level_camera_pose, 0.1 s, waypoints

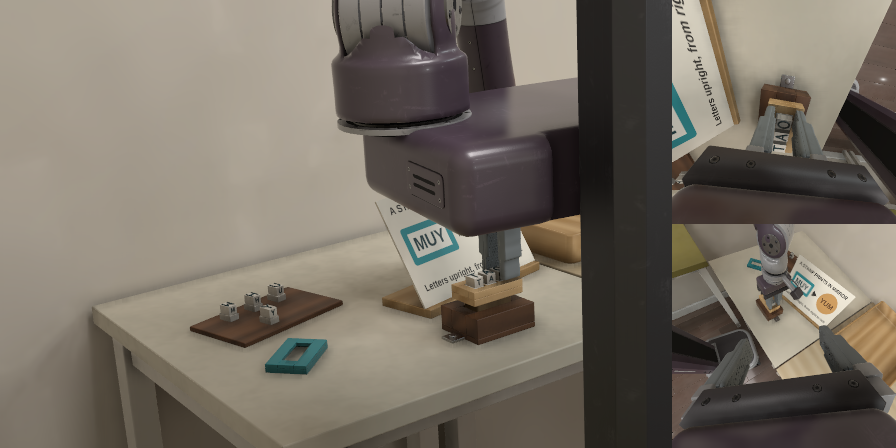R 418 262 1470, -72 68 11, -8 -24 97, 94. L 188 496 1463, 1 100 -1, 53 -1 -85, 27. Base. Camera 578, -2 27 96, 100 8 0
R604566617428568511492476597094 L547624616501600499553499415027 B500500500

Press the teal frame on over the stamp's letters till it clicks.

R604566618428568511491476597094 L546621616500600499553499415027 B501500500
